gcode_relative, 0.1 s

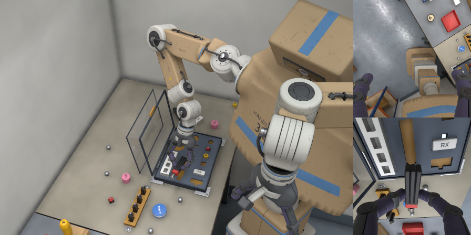R 176 -345 104, 32 13 -94, -37 93 0, 16, tips 0 -17 145, 0 16 146. L 377 143 581, 2 0 -100, 0 -100 0, 126, tips 0 75 146, 0 -74 147. Base. Camera 766 337 1275, -46 -53 -71, -75 66 -1

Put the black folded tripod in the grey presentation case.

T1 G91 G1 X-10.3 Y-6.2 Z-12.7 A0.0 B-0.1 C2.3 S1.2
